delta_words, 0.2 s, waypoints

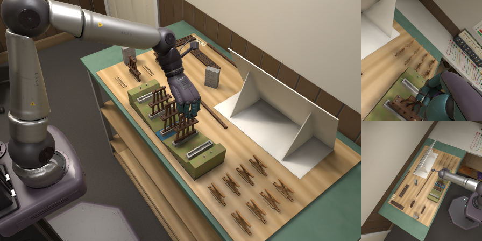R 20 689 658, -6 100 -1, 63 3 -77, 3, tips 15 40 124, 21 58 124, 4 57 122, -10 40 66, -21 39 60. Base. Camera 861, 0 74 67, 100 0 0

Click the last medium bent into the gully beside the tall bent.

R right 3 down 4 away 2 close 3t500513495i500494498m500494497r500500500l500500500 B500500500
